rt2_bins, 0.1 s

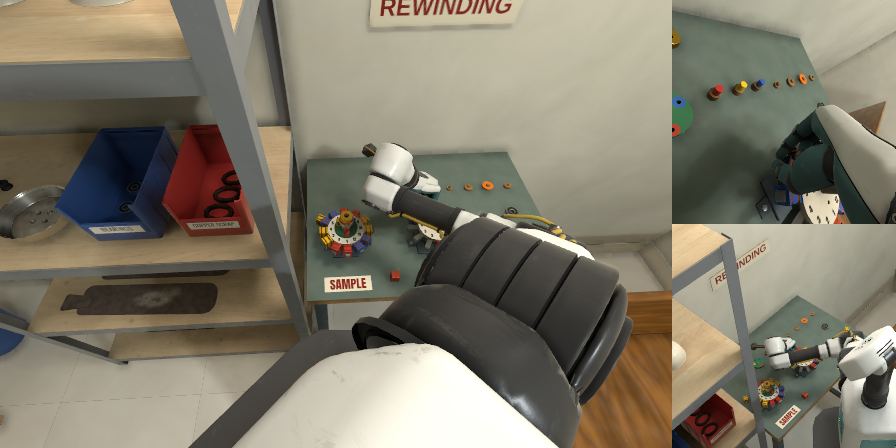R 249 -561 882, -17 4 -98, -20 -98 0, 0, tips 16 39 123, 17 55 124, 6 44 72, -10 40 65, -21 39 58. Base. Head -45 55. Camera 42 -57 1528, 40 -40 -82, -71 -71 0

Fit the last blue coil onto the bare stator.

0 126 128 128 128 128 128 242 128 128 128 128 128 128 128 128 128 128 128 128 128 128 128 128 128 128 128 128
